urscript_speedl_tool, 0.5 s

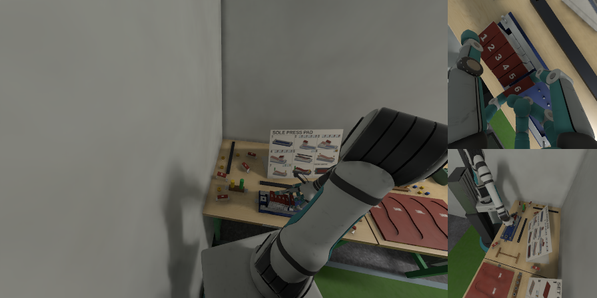R 355 708 364, -38 92 6, 91 38 -16, 80, tips 0 -107 138, 33 -10 147, -9 -13 117, 13 -18 90, -34 -9 147. Base. Camera 1574, 0 69 72, 100 0 0

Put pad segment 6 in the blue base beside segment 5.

speedl(in_tool([0.000, 0.000, 0.021, -0.02, 0.00, 0.00]), a=5)
rq_move(124)
set_thumb([0.000, 0.000, 0.000])
set_index([0.000, 0.000, 0.000])
set_middle([0.000, 0.000, 0.000])
set_ring([0.000, 0.000, 0.000])
set_little([0.000, 0.000, 0.000])
set_base([0.000, 0.000, 0.000])
